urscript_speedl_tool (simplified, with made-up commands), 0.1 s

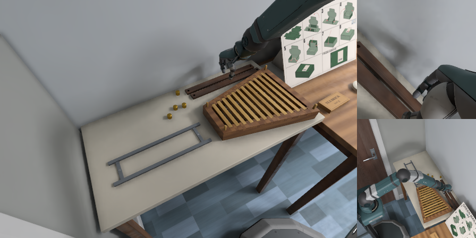R 154 540 665, 7 100 3, -43 0 90, 18, tips 15 23 124, 15 70 125, 6 43 74. Base. Camera 594, -7 78 63, 100 9 0

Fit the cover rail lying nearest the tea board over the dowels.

speedl(in_tool([-0.003, -0.007, 0.030, 0.00, 0.00, 0.00]), a=5)
rq_move(206)
set_thumb([0.000, 0.000, 0.000])
set_index([0.000, 0.000, 0.000])
set_middle([0.000, 0.000, 0.000])
set_base([0.000, 0.000, 0.00])
